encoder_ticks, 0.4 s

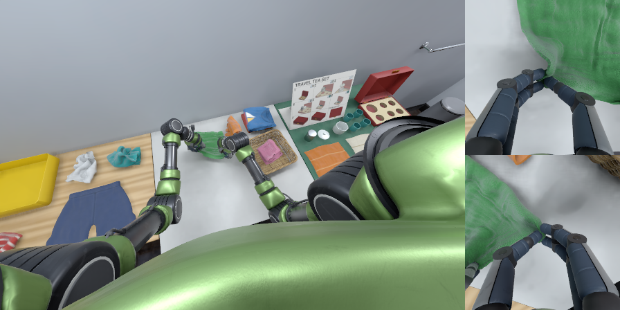R joints -15 -5 107 16 -63 153, 483 -92 876, 5 -2 -100, -77 -63 -3, 0, tips 0 -9 145, 12 5 148, -12 4 147. L joints -11 17 81 39 -95 89, 563 64 875, 8 1 -100, -26 -97 -3, 0, tips 0 11 144, 12 -5 147, -12 -4 147. Torso joints 697. Base. Camera 93 -17 1682, 42 -12 -90, -27 -96 0
1879,1990,3270,2225,1326,3784,0,0,-9,145,12,5,148,-12,4,147,1927,2239,2970,2490,965,3057,0,0,11,144,12,-5,147,-12,-4,147,697,0,0,2048

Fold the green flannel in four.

1860,1965,3372,2227,1282,3777,0,0,19,128,12,-20,133,-12,-18,134,1954,2144,3182,2486,993,3223,0,0,-15,129,12,17,135,-12,17,135,697,0,0,2048
